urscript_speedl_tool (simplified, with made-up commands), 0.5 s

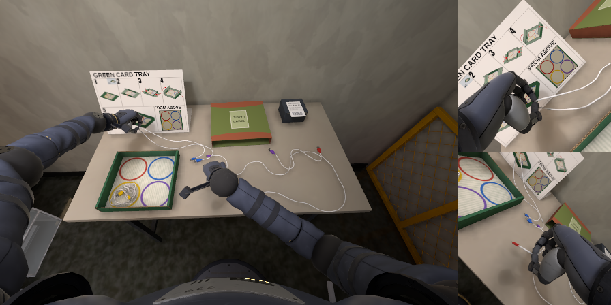R -63 629 313, 0 100 1, -34 -1 94, 0, tips 17 40 107, 19 53 108, 7 45 65, -10 42 57, -21 41 52. L -407 630 591, 5 98 21, -27 22 -94, 0, tips 18 -37 107, 19 -51 108, 7 -45 64, -10 -42 57, -22 -41 52. Base. Head 0 54. Camera 1547, 0 81 58, 100 0 0

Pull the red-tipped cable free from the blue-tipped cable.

right: speedl(in_tool([0.025, 0.008, 0.037, 0.03, 0.00, 0.06]), a=5)
right: rq_move(255)
right: set_thumb([0.000, 0.000, 0.000])
right: set_index([0.000, 0.000, 0.000])
right: set_middle([0.000, 0.000, 0.000])
right: set_ring([0.000, 0.000, 0.000])
right: set_little([0.000, 0.000, 0.000])
left: speedl(in_tool([-0.004, 0.003, 0.003, 0.00, 0.00, 0.01]), a=5)
left: rq_move(255)
left: set_thumb([0.000, 0.000, 0.000])
left: set_index([0.000, 0.000, 0.000])
left: set_middle([0.000, 0.000, 0.000])
left: set_ring([0.000, 0.000, 0.000])
left: set_little([0.000, 0.000, 0.000])
set_base([0.000, 0.000, 0.000])
set_head([0.00, 0.00])
